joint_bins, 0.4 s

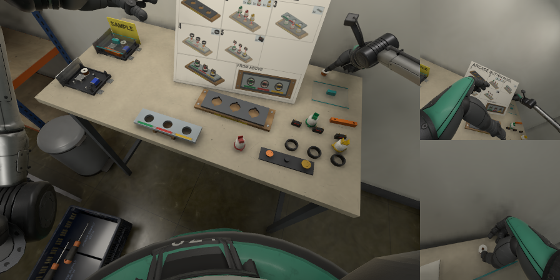R joints 51 59 -57 64 38 -41 92, 627 -523 43, 41 21 -89, 47 -88 1, 19, tips 15 23 124, 16 71 126, 6 44 74, -10 40 66, -21 39 59. L joints 37 13 -5 106 68 -80 47, 517 42 337, -20 -91 -36, -98 19 7, 96, tips 15 12 123, 21 -106 124, 4 -106 125, -13 -107 122, -28 -104 102. Torso joints 285. Base. Camera 106 -10 523, 50 -8 -86, -14 -99 1

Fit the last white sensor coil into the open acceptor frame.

125 116 127 117 116 132 136 51 128 128 128 128 128 128 128 128 128 128 128 128 128 128 128 128 128 128 128 128 128 128 255 128 128 128 128 128 128 128 128 128 128 128 128 128 128 128 128 128 128 128
